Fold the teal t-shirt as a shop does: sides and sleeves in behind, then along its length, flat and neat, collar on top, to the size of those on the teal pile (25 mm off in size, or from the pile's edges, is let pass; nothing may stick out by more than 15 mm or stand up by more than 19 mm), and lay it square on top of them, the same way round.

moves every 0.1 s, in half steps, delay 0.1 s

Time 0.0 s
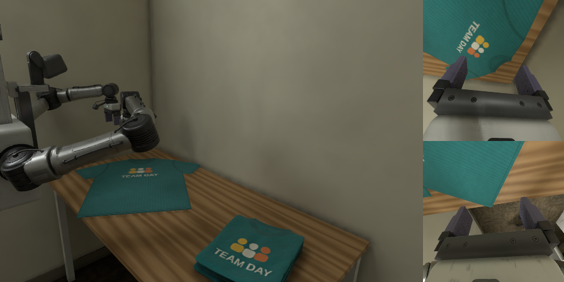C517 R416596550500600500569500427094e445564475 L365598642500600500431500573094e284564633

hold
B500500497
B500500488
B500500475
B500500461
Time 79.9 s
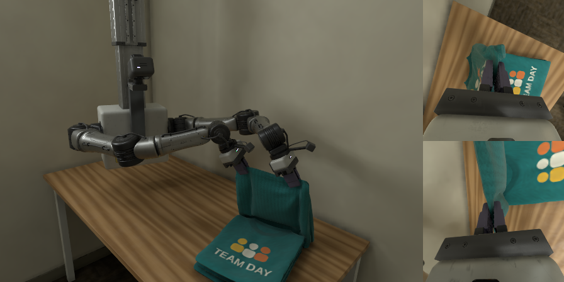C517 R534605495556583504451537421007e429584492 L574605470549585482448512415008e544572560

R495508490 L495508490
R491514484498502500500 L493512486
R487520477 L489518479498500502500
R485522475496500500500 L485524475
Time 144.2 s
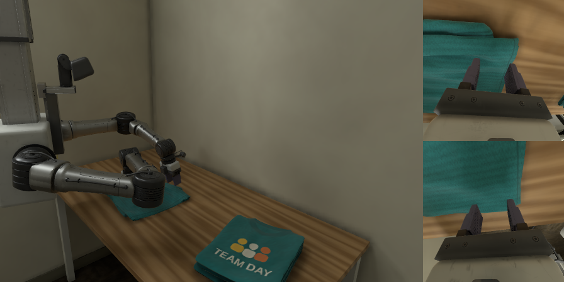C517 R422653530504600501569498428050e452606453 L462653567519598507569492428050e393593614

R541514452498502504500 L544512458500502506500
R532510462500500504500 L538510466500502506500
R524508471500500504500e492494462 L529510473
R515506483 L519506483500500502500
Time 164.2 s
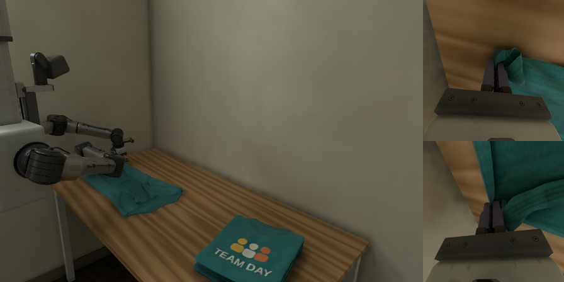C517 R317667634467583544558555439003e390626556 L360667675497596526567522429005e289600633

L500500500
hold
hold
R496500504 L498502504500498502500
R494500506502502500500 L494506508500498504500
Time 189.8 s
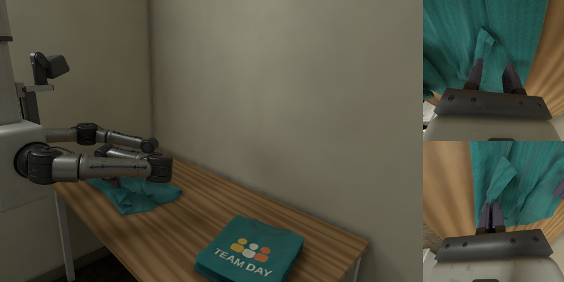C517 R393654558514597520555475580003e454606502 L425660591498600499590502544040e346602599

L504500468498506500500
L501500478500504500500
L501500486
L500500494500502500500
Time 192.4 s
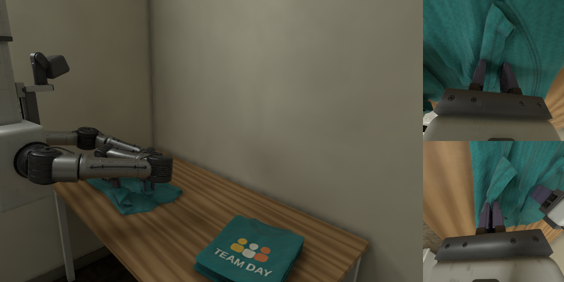C517 R393654558514597520555475580003e454606502 L423670584497600499592503539028e345607598

L492500496500500500496
L492500498500500500496
L492500498500500500496
L494500498500500500496
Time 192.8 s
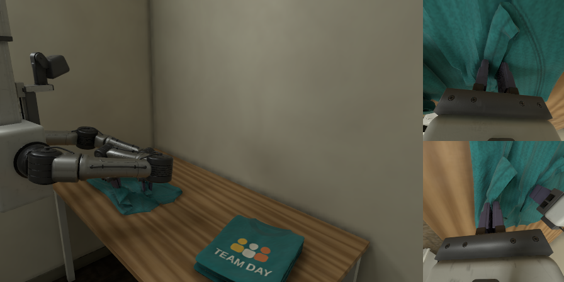C517 R393654558514597520555475580003e454606502 L422670583498600499592503540020e344607600

L498500498500500500496
L500500500500500500496
L502500500500500500496
L500500500500500500496
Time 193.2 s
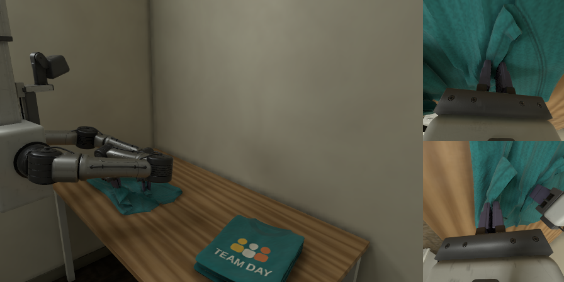C517 R393654558514597520555475580003e454606502 L421670583498600499592503539012e344607600

hold
L498502500500500500497
hold
L500500500500500500497
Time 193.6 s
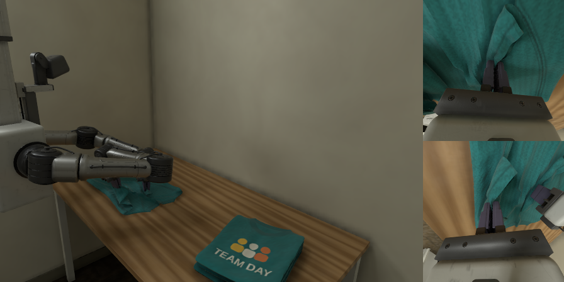C517 R393654558514597520555475580003e454606502 L421670583498600499592503539004e344607600

hold
hold
L500500498500500500505
hold
hold
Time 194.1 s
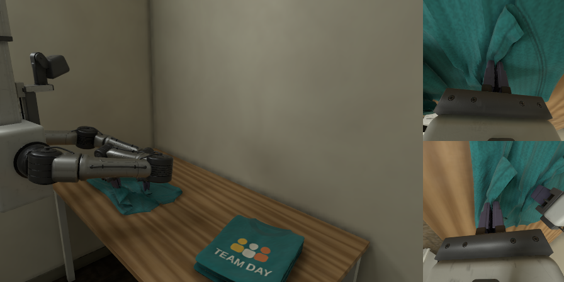C517 R393654558514597520555475580003e454606502 L421670583498600499592503539004e344607600

hold
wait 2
L498496500500500502500
L496492500498500504500
L494484496498502506500e500484500
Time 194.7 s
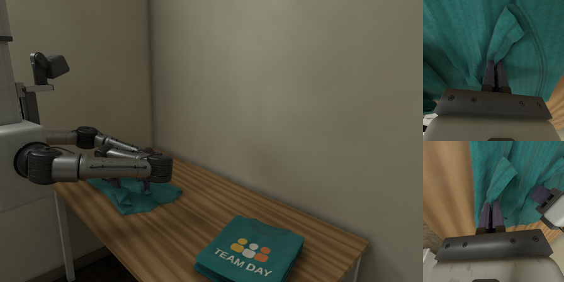C517 R393654558514597520555475580003e454606502 L421669582497600499592504539004e344607600

L490480495498504506500
L486480493498504508500
L480486493495504510500
L479490489495504510500
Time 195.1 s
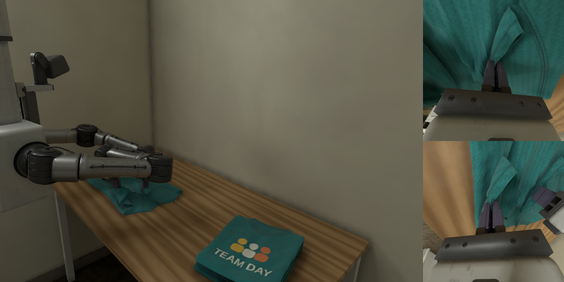C517 R393654558514597520555475580003e454606502 L419665581492600497592509537004e344604601

L477494489498504508500
L482498491498502506500
L488500495498502504500
L494502498
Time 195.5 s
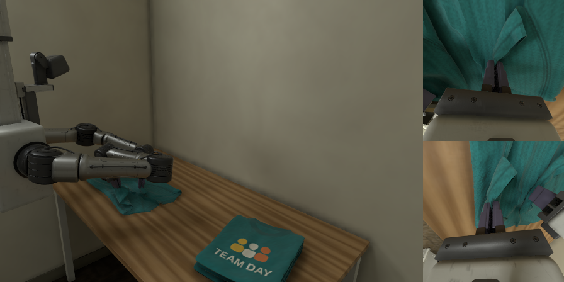C517 R393654558514597520555475580003e454606502 L415664579487599495593514535004e343604602

hold
hold
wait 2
L498500500
L496500500500500502500
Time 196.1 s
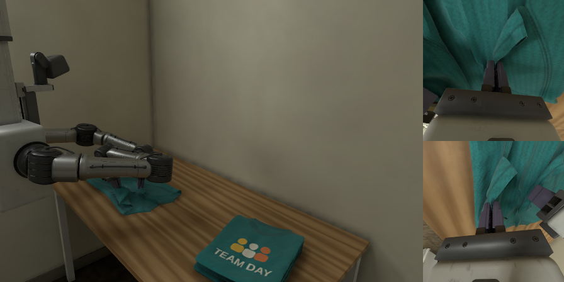C517 R393654558514597520555475580003e454606502 L414665579486599495593515534004e343604602

L496502500500502504500
L492506498498504504500
L488508497498504506500
L484508497498504508500
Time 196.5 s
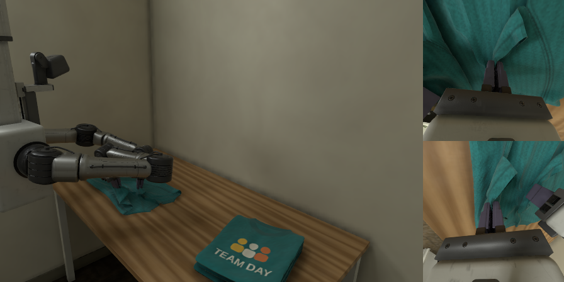C517 R393654558514597520555475580003e454606502 L412666579483598494593518532004e342605602

L484510497498506508500
L484510497498506508500
L484510497498504508500
L488506497498504506500
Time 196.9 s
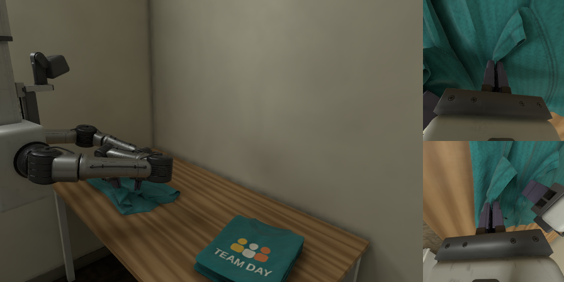C517 R393654558514597520555475580003e454606502 L409668578478597493593523529004e342606602

L492504498
hold
hold
hold
L494498498500500500512
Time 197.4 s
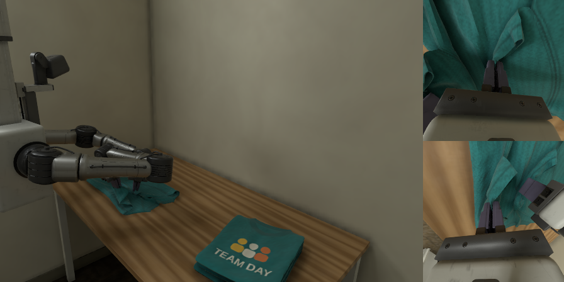C517 R393654558514597520555475580003e454606502 L408668578476597493593525527004e342606603

L486498497500500500525
L482496495
L482496495
L488492497
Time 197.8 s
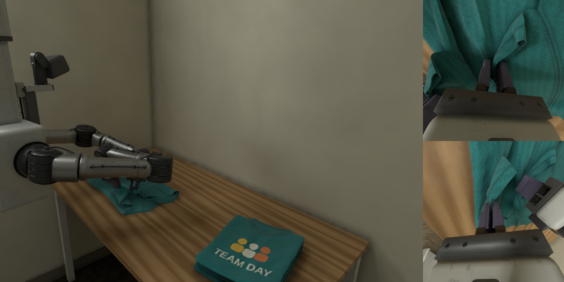C517 R393654558514597520555475580003e454606502 L404667577476597493593524527028e340606605

L496486500
L498472502500498498500e498478508
L498460504502496496500e489470513
L493450514502494494500e483466521
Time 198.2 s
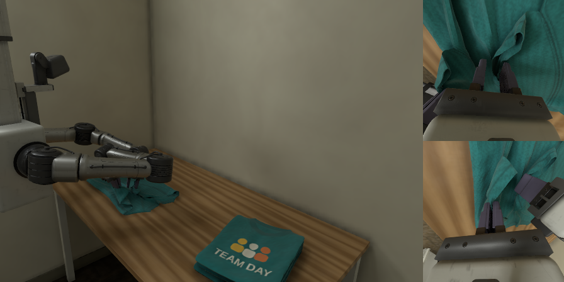C517 R393654558514597520555475580003e454605502 L404662577478597493593523529029e338602607

L491450520502492494500e479470523
L488454531502492494500e473472527
L486462539502492494500e473474527
L483474551502492494500
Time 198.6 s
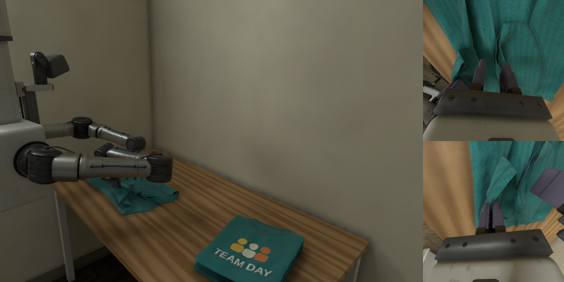C517 R393654558514597520555475580003e454606502 L401652585484598494592517535029e333596613

L481482559502492494500
L481488565502492494500
L478492569502492494500
L478492569504492494500
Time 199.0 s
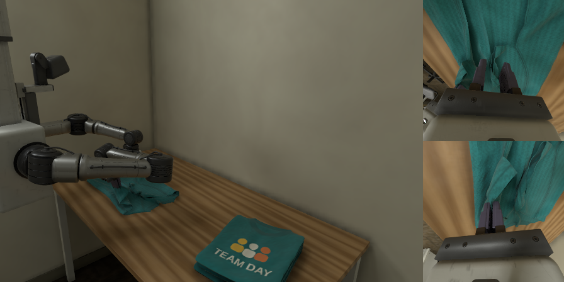C517 R393654558514597520555475580003e454606502 L398649597488599495591513540029e325594619

L478492569504490494500
R504498502 L480492569502490494500e461488522
R508498506498498500500 L480492569502492494500
R513496511496498502500 L480492569504492494500
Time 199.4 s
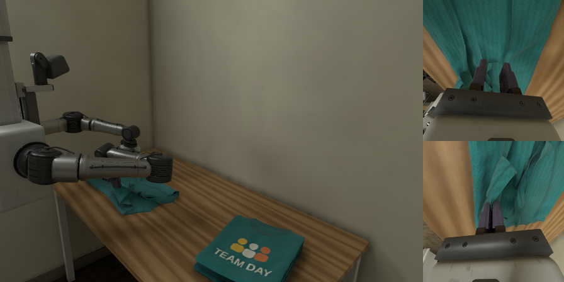C517 R393654558514597520555476580003e454605502 L393648611492600496588508546029e316592624

R521496515496498502500 L478492569504492492500
R529494522496496504500 L478490569504492492500
R535492528494494504500 L479492567502490494500
R538492532492492506500 L483494557502492496500
